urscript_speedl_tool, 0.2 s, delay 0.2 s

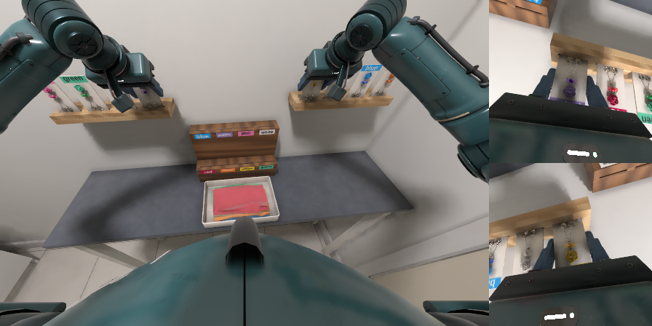R 195 200 482, -7 75 65, -100 0 -10, 55. L -260 196 432, -6 75 66, -99 1 -11, 55. Base. Head 0 48. Camera 545, 0 74 67, 100 0 0

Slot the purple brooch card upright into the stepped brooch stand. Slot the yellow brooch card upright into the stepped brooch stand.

speedl(in_tool([-0.016, 0.000, -0.018, 0.00, 0.00, 0.00]), a=5) # right
rq_move(135) # right
speedl(in_tool([-0.012, 0.001, -0.020, 0.00, 0.00, 0.00]), a=5) # left
rq_move(135) # left
set_base([0.000, 0.000, 0.00])
set_head([0.00, 0.00])
